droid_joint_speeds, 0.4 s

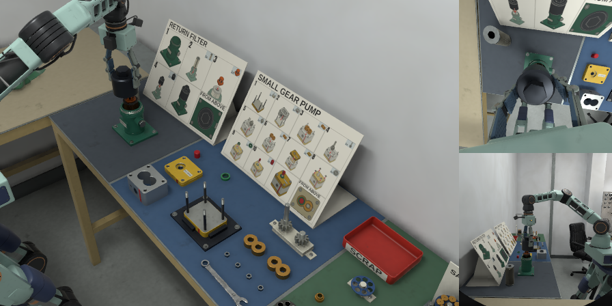R joints 37 51 73 86 -48 79 -163, 568 54 217, 0 2 -100, 37 -93 -1, 81. Torso joints 397. Base. Camera -114 -1197 1080, 51 56 -65, 74 -67 0

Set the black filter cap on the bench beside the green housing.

[-0.07, -0.28, -0.04, 0.37, 0.23, -0.23, 0.97, 0.48, 0.000, 0.000, 0.000, 0.000]
